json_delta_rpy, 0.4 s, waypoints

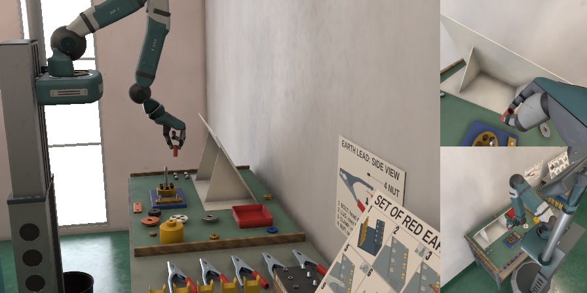R 397 44 210, 1 21 -98, 97 -23 -4, 3, tips 15 35 124, 15 61 126, 7 45 62. Base. Camera 206 -1801 685, 18 95 -25, 98 -19 -1

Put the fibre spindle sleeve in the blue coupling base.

{"arm": {"position": {"x": 0.3, "y": 0.1, "z": -0.4}, "rotation": {"roll": -0.1, "pitch": 0.1, "yaw": -0.1}, "grip": 0.00, "thumb": {"thumb_x": 1.0, "thumb_y": 8.5, "thumb_z": -2.5}, "index": {"index_x": 1.5, "index_y": -8.7, "index_z": -2.8}, "middle": {"middle_x": 0.0, "middle_y": 0.0, "middle_z": -0.1}}, "base": {"forward": -13.9, "left": -0.1, "turn_left": 0.4}}
